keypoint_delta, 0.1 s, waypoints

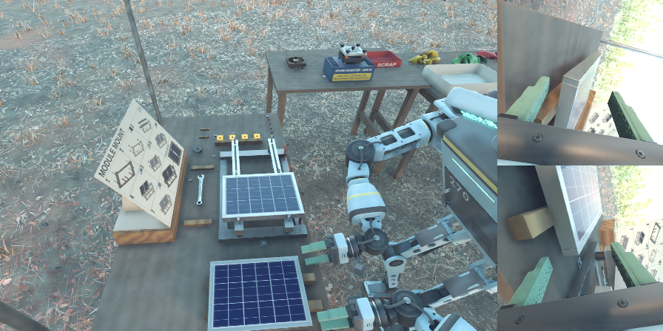R 182 782 413, -96 28 -6, -28 -96 -3, 77. L 196 783 226, -96 28 -6, -28 -96 -2, 77. Base. Camera 1643, 0 69 73, 100 0 0

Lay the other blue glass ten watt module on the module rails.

R493499500496498499500483501 L493498501500482501495497500 B500500500
